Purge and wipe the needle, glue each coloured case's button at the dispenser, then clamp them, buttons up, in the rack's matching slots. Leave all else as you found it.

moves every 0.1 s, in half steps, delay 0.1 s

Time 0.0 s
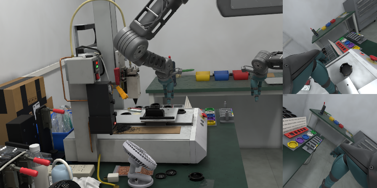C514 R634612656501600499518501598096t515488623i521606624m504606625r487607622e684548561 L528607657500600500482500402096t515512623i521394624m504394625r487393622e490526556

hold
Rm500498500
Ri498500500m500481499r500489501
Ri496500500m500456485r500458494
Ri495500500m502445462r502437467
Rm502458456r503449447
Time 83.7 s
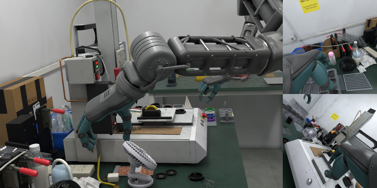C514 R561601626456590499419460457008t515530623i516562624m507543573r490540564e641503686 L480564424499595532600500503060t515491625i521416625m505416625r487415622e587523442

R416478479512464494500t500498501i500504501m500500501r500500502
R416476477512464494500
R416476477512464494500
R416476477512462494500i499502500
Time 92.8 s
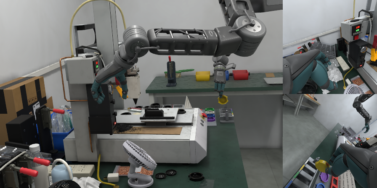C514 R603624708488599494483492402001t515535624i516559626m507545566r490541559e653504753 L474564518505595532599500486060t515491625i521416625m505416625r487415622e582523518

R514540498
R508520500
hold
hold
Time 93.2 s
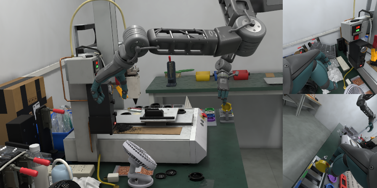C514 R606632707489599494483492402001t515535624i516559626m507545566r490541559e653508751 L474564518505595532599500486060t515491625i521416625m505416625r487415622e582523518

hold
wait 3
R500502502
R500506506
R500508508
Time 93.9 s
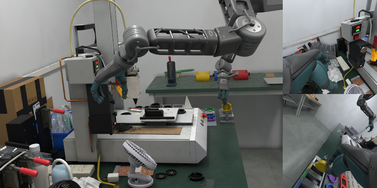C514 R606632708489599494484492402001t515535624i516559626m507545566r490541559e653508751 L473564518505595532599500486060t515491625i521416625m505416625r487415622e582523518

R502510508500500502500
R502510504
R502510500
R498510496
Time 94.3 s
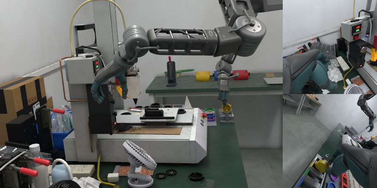C514 R607634709488599494484492402001t515535624i516559626m507545566r490541559e653510750 L474564518505595532599500486060t515491625i521416625m505416625r487415622e582523518

R498510494
R500510494
R500512498
R498512502
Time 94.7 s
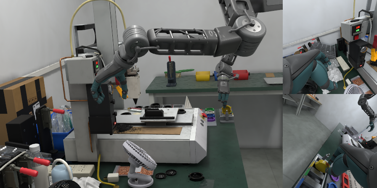C514 R606636708488599494484492402001t515535624i516559626m507545566r490541559e653512749 L473564518505595532599500486060t515491625i521416625m505416625r487415622e582523518

R498510502
R496508502500500502500
R496508502500500504500
R500508500502500510500
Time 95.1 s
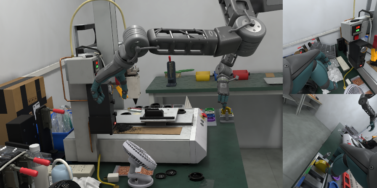C514 R606638709487599494484492402001t515535624i516559626m507545566r490541559e652514748 L473564518505595532599500486060t515491625i521416625m505416625r487415622e582523518

R504508500502500514500
R510510498502500514500
R508510500502500516500
R506508500502500512500
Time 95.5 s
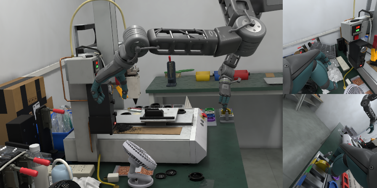C514 R606640708477597495485492402001t515535624i516559626m507545566r490541559e658516746 L473564518505595532599500486060t515491625i521416625m505416625r487415622e582523518

hold
hold
R500500500
hold
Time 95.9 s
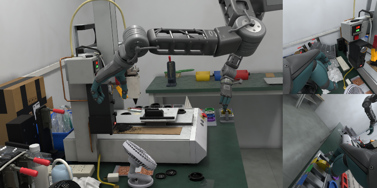C514 R607640708475597496485492401001t515535624i516559626m507545566r490541559e659516746 L473564518505595532599500486060t515491625i521416625m505416625r487415622e582523518

hold
Rt500505499i501494499
Rt500501500i500498500
Rt500499500i500501500
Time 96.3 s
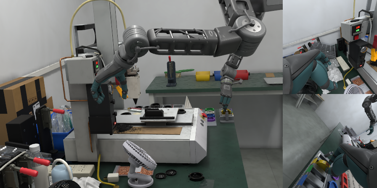C514 R607640708475597496485492401002t515534625i516559626m507544566r490541559e659516746 L473564518505595532599500486060t515491625i521416625m505416625r487415622e582523518

Rt500497500i499503500
Ri499503499
Ri500503500
Rt500499500i500502500m500500502r500499502
Ri500501500m500498504r500499504
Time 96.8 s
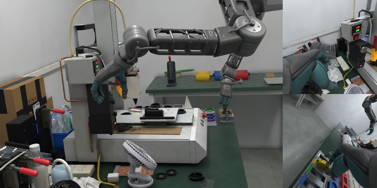C514 R607640708475597496485492401006t515532625i515562626m507544566r490541559e659516746 L473564518505595532599500486060t515491625i521416625m505416625r487415622e582523518

R500498500m500499504r500499505
R500492500r500500504
R500482500i500499500m500500502
R500474502m499500502
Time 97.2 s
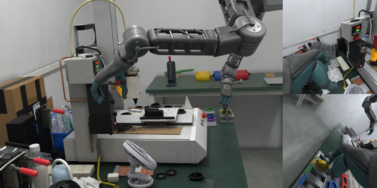C514 R607639708475597496485492401006t515532625i515563626m507543570r490540565e660515747 L473564518505595532599500486060t515491625i521416625m505416625r487415622e582523518

R500472502m499500502r500500501
R502478500m500500502
R500486500m500500502
R500494500m500500502
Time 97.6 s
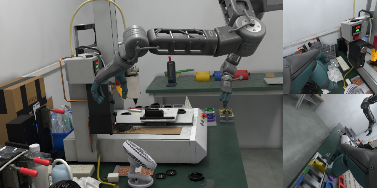C514 R607634709475597496485492401006t515532625i516562626m506543572r490540566e661511749 L474564518505595532599500486060t515491625i521416625m505416625r487415622e582523518

hold
hold
R500498500
R496488498500508496500t500488500i499512500
R490478498498518492500t500477500i499523500
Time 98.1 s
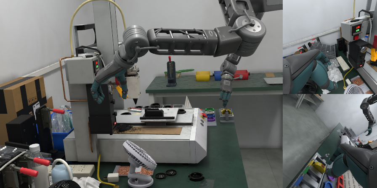C514 R607634709475597496485492402006t515531625i515562626m506543574r490540566e661510749 L473564518505595532599500486060t515491625i521416625m505416625r487415622e582523518

R486474498496526488500
R484476498494532488500
R482482496492534488500
R482488496490534488500
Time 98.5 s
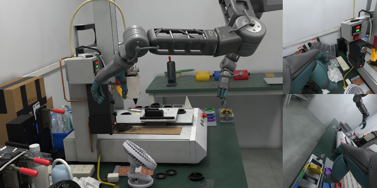C514 R604629708482598497465491407039t515510625i514585626m506543574r490540566e662507751 L473564518505595532599500486060t515491625i521416625m505416625r487415622e582523518

R480492496490534488500
R480496498490534488500
R482498498488534488500
R482498498488534488500
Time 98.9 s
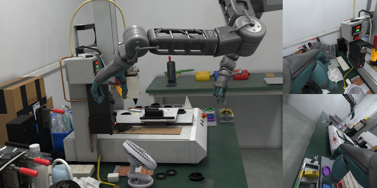C514 R601628708489599494443489419040t515509625i514585626m506543574r490540566e662508750 L474564518505595532599500486060t515491625i521416625m505416625r487415622e582523518

R482498498488534488500
R482498498488534490500
R482500498488534490500
R484500498490534488500
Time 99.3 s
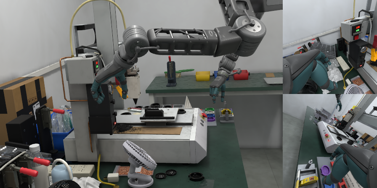C514 R597627707495599486424487436040t515509625i514585626m506543574r490540566e663509749 L473564518505595532599500486060t515491625i521416625m505416625r487415622e582523518

R482500498488534488500
R482500498488534490500
R484504498488534490500
R482504498488534490500
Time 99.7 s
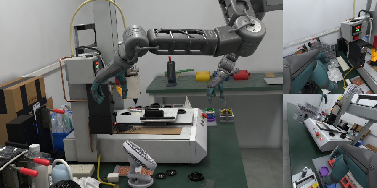C514 R594627706498598479410489458040t515509625i514585626m506543574r490540566e664511748 L474564518505595532599500486060t515491625i521416625m505416625r487415622e582523518

R482506498488534490500
R484506498488534490500
R484510498488532490500
R484514500490532490500
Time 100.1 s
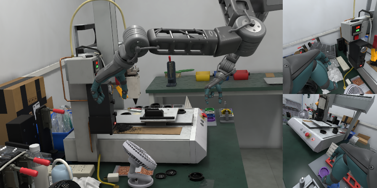C514 R591628706499596470402494482040t515509625i514585626m506543574r490540566e665514746 L474564518505595532599500486060t515491625i521416625m505416625r487415622e582523518

R486522500490532492500
R488530498488530494500
R490550498488528496500
R490564500490526498500
